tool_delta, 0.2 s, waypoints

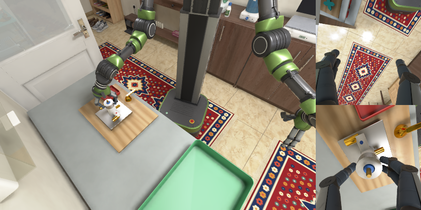R -324 701 541, 1 100 1, 87 -2 49, 52, tips 0 -35 145, 12 34 146, -12 34 147. L 568 688 329, 0 100 0, 41 0 91, 126, tips 0 75 145, 12 -74 147, -12 -74 147. Base. Camera 828, -4 80 60, 100 5 0

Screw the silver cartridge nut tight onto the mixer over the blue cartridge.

R500498499502500463491t500505500i500495500m500495500 L500500500 B500500500
